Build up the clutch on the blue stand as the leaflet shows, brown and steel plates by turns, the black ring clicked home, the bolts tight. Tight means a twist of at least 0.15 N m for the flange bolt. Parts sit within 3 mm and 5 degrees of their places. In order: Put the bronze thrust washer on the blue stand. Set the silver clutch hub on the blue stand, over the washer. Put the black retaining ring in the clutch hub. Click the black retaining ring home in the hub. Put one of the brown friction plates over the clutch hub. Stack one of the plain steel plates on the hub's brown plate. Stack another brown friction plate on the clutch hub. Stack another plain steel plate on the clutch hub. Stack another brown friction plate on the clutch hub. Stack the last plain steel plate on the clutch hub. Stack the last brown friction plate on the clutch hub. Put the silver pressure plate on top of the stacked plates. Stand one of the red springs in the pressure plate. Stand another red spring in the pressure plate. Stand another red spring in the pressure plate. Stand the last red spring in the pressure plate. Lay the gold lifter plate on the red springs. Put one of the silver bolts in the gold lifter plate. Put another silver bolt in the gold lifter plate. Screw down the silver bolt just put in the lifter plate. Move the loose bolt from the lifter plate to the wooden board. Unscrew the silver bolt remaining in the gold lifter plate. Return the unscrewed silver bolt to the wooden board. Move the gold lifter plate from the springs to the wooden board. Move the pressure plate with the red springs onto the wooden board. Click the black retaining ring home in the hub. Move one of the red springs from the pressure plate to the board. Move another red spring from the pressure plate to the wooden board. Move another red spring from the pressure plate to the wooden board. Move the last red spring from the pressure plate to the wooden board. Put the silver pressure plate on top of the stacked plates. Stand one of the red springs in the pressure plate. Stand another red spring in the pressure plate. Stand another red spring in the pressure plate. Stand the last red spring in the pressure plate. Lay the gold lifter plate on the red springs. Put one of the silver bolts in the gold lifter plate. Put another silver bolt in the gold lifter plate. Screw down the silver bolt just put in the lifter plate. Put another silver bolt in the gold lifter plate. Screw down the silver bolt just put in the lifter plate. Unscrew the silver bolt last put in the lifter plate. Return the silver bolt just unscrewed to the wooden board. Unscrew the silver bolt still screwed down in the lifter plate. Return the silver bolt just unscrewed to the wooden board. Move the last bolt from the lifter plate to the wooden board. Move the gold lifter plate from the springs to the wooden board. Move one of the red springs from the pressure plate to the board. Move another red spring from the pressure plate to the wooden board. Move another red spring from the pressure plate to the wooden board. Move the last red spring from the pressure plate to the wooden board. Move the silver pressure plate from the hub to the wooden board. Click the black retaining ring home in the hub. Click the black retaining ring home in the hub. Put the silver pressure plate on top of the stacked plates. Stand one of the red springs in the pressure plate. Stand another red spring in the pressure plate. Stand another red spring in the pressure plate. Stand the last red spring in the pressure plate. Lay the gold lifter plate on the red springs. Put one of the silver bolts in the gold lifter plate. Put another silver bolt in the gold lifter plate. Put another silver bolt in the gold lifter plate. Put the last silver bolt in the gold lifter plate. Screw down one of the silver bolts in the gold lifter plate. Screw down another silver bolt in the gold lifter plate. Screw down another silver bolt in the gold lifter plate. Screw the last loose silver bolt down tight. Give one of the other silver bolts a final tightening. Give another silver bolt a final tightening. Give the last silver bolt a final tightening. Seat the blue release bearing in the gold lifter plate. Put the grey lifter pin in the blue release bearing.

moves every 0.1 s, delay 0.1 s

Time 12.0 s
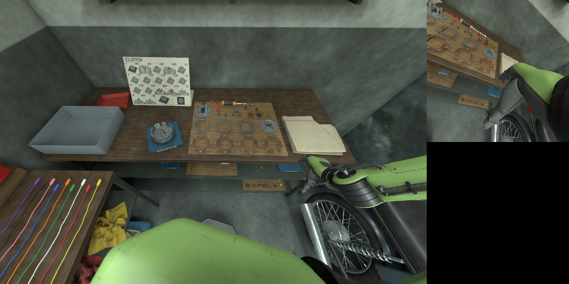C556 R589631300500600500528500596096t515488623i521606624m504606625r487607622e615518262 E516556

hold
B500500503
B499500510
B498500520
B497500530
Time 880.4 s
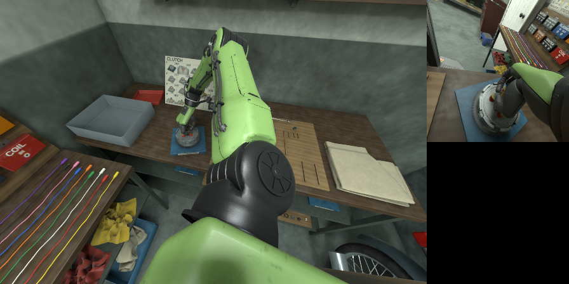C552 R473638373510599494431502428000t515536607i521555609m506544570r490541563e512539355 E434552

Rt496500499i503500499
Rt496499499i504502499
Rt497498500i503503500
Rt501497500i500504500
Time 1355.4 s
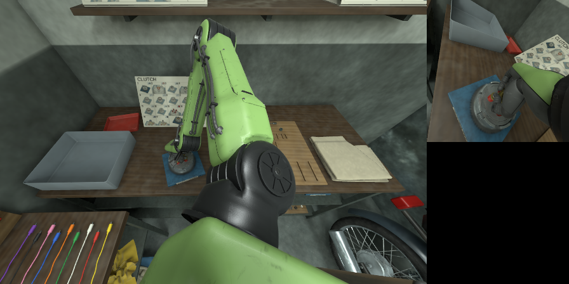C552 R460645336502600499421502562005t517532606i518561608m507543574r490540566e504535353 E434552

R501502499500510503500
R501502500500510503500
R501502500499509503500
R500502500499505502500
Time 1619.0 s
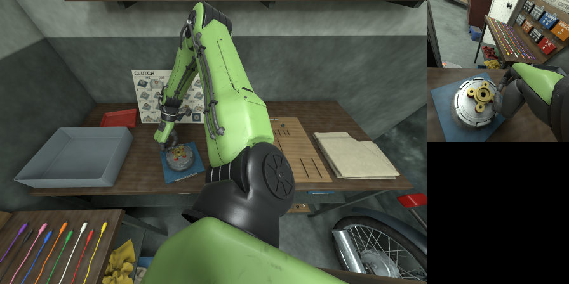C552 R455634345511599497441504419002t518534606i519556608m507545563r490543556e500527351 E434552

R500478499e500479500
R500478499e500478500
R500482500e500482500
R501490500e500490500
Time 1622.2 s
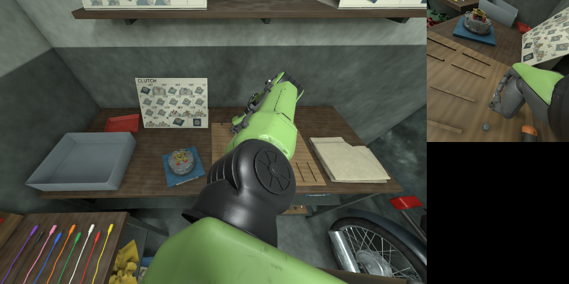C552 R541660389509598483401511510002t518534606i519556608m507545563r490543556e555563345 E434552

R506503500501503499500
R503502500
R501501500500501500500
R500500500
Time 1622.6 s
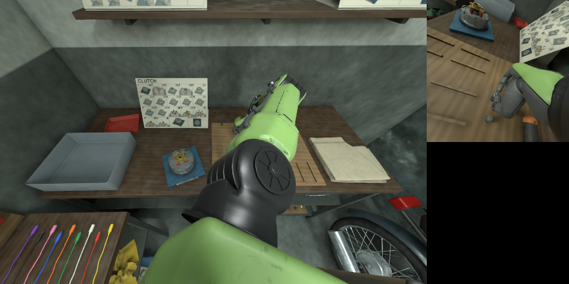C552 R544662389510598484402512514002t518534606i519556608m507545563r490543556e558564344 E434552

hold
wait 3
R499500500
R499500501
R499499501500501500500
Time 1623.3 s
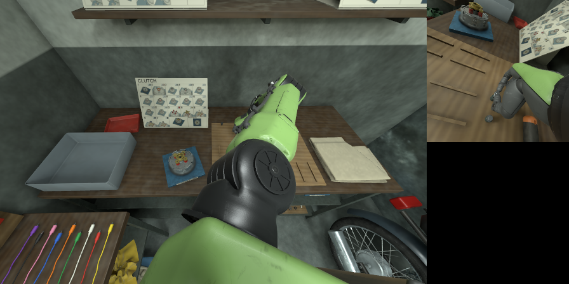C552 R544662389510598484402512514002t518534606i519556608m507545563r490543556e558564344 E434552

R499499501
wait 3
R500501500
hold
R500502500500500500500
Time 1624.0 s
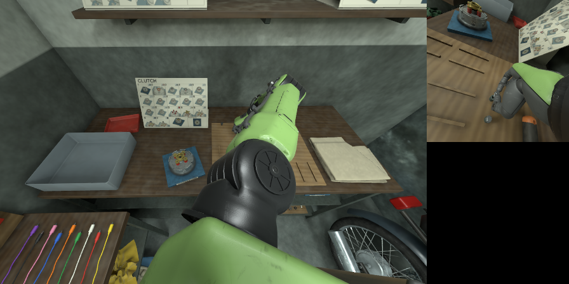C552 R544662390510598484402512515002t518534606i519556608m507545563r490543556e557564344 E434552

R500503500
R500503500
R500504500
R500505500
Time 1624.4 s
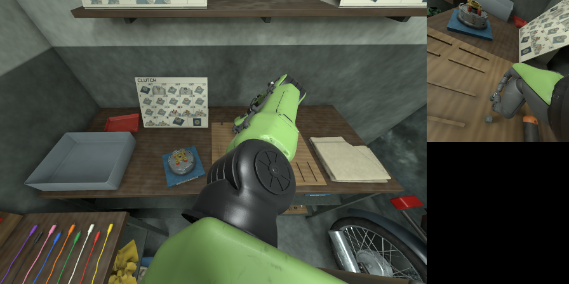C552 R544662390510598484402512515002t518534606i519556608m507545563r490543556e557564344 E434552

R500504500
R499504500
R499504499t501505498i501494496
R499504500
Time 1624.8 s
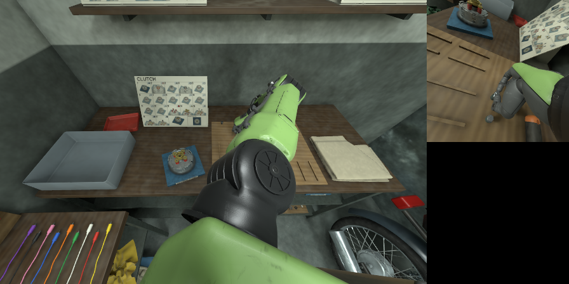C552 R544662390510598484402512515002t518534606i519556608m507545563r490543556e557564344 E434552

R499504500
R499503500
R499502500
R499502500
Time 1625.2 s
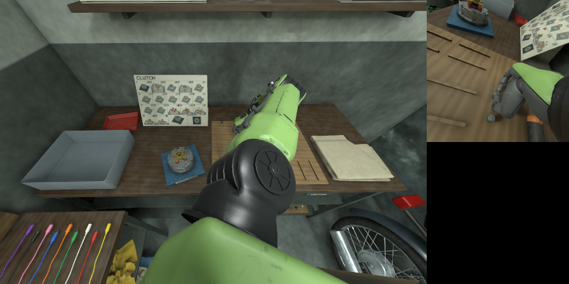C552 R544662390510598484402512515002t518533607i519556608m507545563r490543556e557564344 E434552

hold
hold
R500500500500500500500
hold
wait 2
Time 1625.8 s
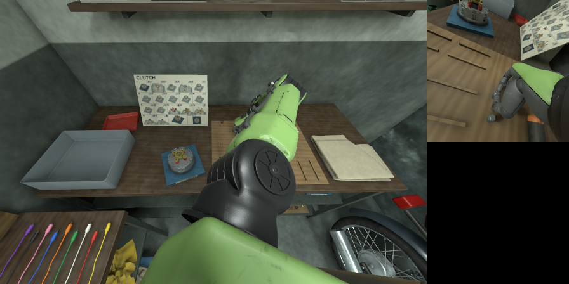C552 R544662390510598484402512516002t518533607i519556608m507545563r490543556e558564344 E434552

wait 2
Rt500504498i500496498
R499500500t500501499i500499499
Rt500499500i500501500
Rt500497500i500502500
Rt500496500i500504500
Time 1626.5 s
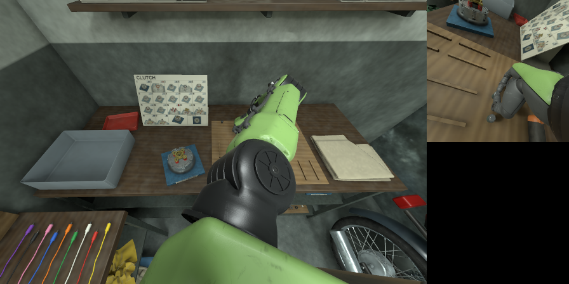C552 R544662390510598484402512516002t518533607i519556608m507545563r490543556e558564344 E434552

Rt500495500i500505500
Ri499507500m500499505r500498504
Rt500499500m500499506r500497506
Rm500500506r500498508
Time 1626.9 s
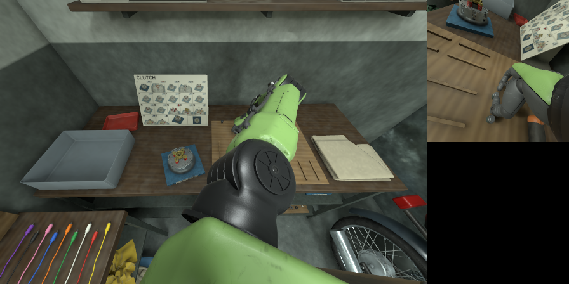C552 R544662390510598484402512516010t518528607i519562608m507545564r490542556e558564344 E434552

Rt499501500m500500506
Rm500500505r500500504
hold
Rm500500502
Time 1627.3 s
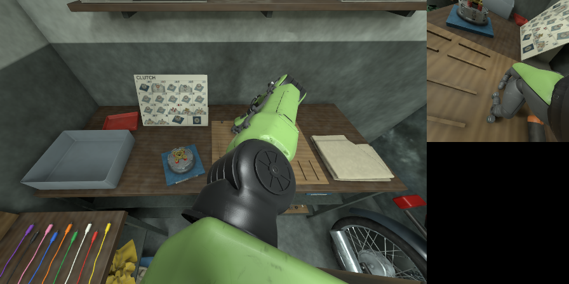C552 R544662390510598484402512516011t518528607i518565608m507544572r490540564e558564344 E434552

hold
hold
R500497500
R500491500e500491500
R500484500e500484500
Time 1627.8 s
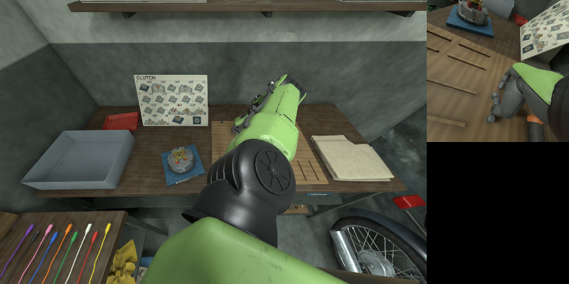C552 R544662390510598484402512516011t517528607i518565608m507544574r490540565e558564344 E434552

R500480499e500480500
R499482499e500482500
R499490499e500489500
hold
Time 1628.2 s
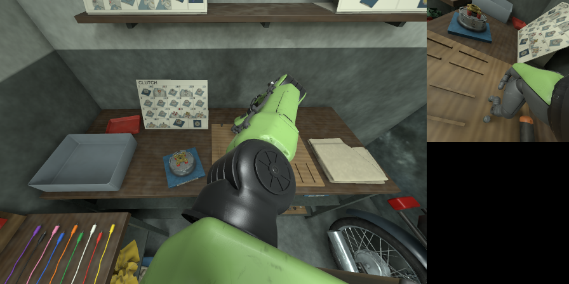C552 R544662390510598484402512516011t517528607i518565608m507544574r490540565e558564344 E434552

hold
hold
hold
R488501497500498501500t500499500i499502500
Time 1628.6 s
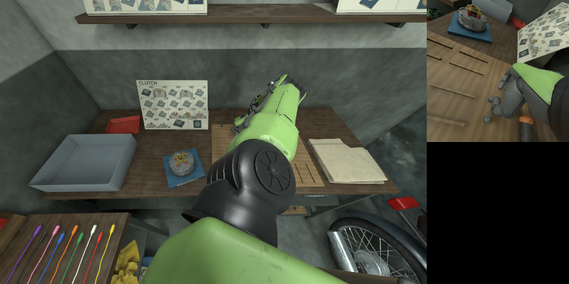C552 R544662390510598484402512516011t517528607i518565608m507544574r490540565e557564344 E434552

R474502495500495502500t499491500i498510499
R461501493500493502500t497487501i498513500
R452500491500491503500t498490500
R448499488500490503500t499495500
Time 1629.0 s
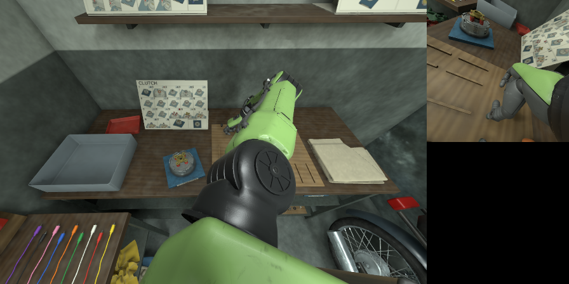C552 R531663387508598485401510507026t515519607i516575608m507544574r490540565e555562346 E434552

R448497485500490503500t501498500
R448495484500491503500
R449493483501491504500
R450491481501491504500
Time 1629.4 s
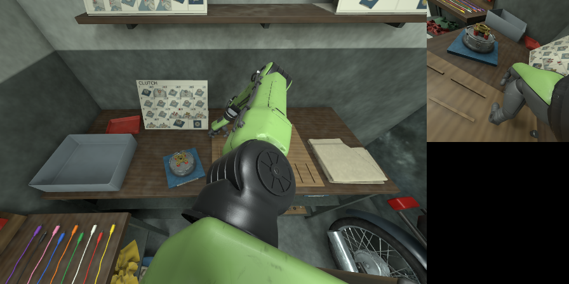C552 R509661381506599486400505493030t516515607i516578608m507544574r490540565e547558350 E434552

R451489479501491504500
R452486477501491505500
R454485475501491505500
R456484473501492504500
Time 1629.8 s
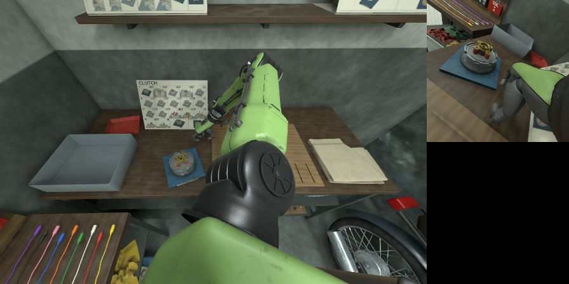C552 R487656372502599488402499479030t516515607i516578608m507544574r490540565e539553353 E434552

R458484470501492503500
R461484467502492504500
R465485463502492504500
R472489460503493503500
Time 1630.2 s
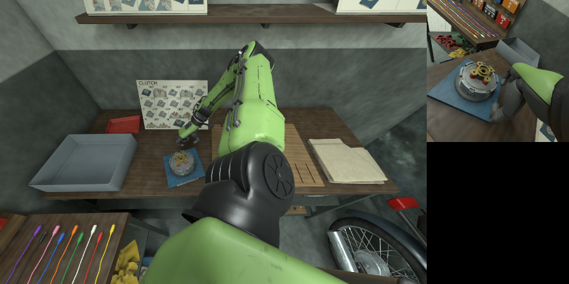C552 R469650359498600491406495467030t516515607i516578608m507544574r490540565e532547354 E434552

R481494461505493501500
R490499470505495500500
R497502480504498499500
R501503488503499498500
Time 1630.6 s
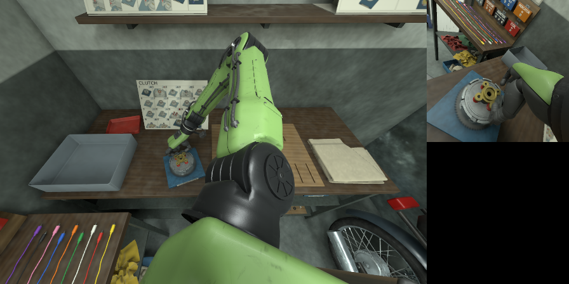C552 R462648345498600497409498459030t516515607i516578608m507544574r490540565e526542355 E434552

R501503493
hold
R500500499500500500500
hold
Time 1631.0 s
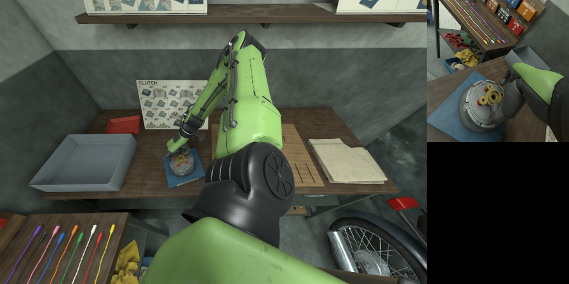C552 R462649342500600499409500458030t516515607i516578608m507544574r490540565e524541355 E434552

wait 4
R501500500500499500500
R501500501500498500500
hold
hold
hold
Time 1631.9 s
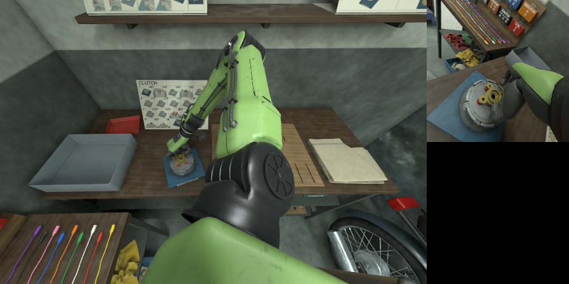C552 R462649342500600499410500457030t516515607i516578608m507544574r490540565e524541355 E434552

R500502499
R500508499e500508500
R500513500e500513500
R500514500e500514500
R500509500e500509500
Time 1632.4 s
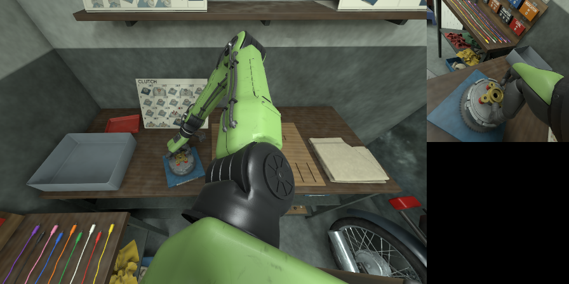C552 R463649342500600499410500457030t516515607i516578608m507544574r490540565e524541355 E434552

hold
hold
Rt500501500i500499500
Rt501504499i501496500
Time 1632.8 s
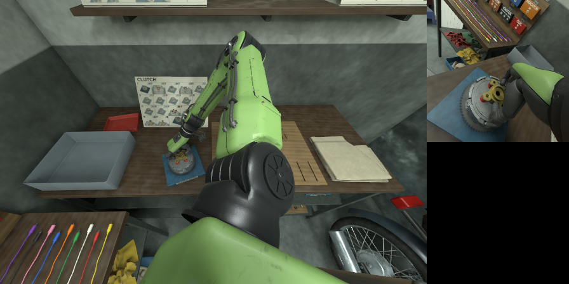C552 R463649342500600499410500457030t516515607i516578608m507544574r490540565e524541355 E434552

hold
Rt501505499i501495500
Rt500504500i500495500
Ri499500500
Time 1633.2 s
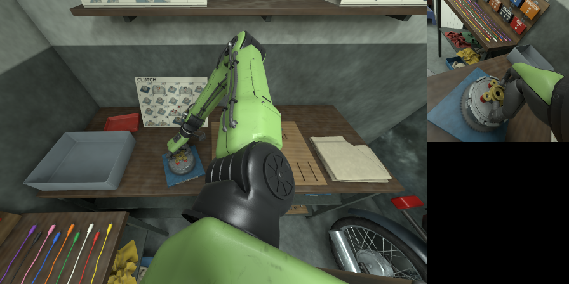C552 R463649342500600499410500457025t517519606i517574608m507544574r490540565e524541355 E434552

Rt499500500i500498499
Rt500503499i501496498m500500498r500500498
Rt500502499m500500497r500500497
Rt501503499m500500497
R500500500t500504499i500495499m500500497r500500497
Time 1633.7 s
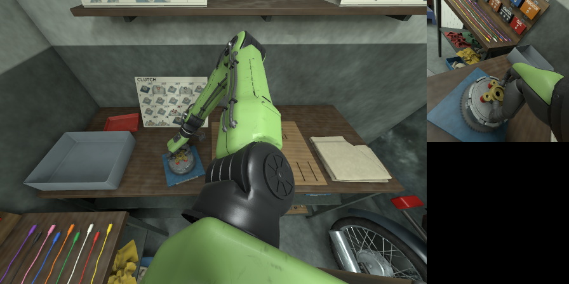C552 R463649342500600499410500457024t516520606i517573607m507544572r490540563e524541355 E434552

Rt500505499m500500497r500500497
Ri501494499m500500497
Rm500500497r500501497
R500497500
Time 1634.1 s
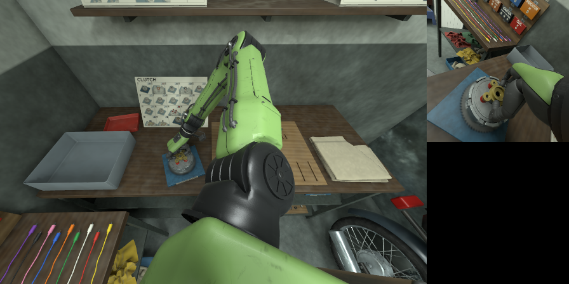C552 R463649342500600499410500457023t517520607i517573608m507544568r490540560e524541355 E434552

R500492500m500500497r500501497e500492500
R500488500e500488500
R500490499m500500497r500501498e500490500
hold
